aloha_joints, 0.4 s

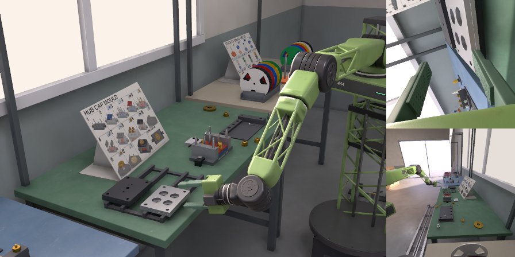R joints -17 82 52 92 -71 42, 1182 99 79, 47 -85 -25, -12 22 -97, 63. Torso joints 816. Base. Camera 1858 1102 788, -54 -76 -37, -81 59 -2
[-0.293, 1.432, 0.907, 1.609, -1.246, 0.736, 0.60, 0.816, 0.000, 0.000, 0.000]

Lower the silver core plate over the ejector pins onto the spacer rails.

[-0.290, 1.446, 0.887, 1.606, -1.252, 0.733, 0.60, 0.815, 0.000, 0.000, 0.000]
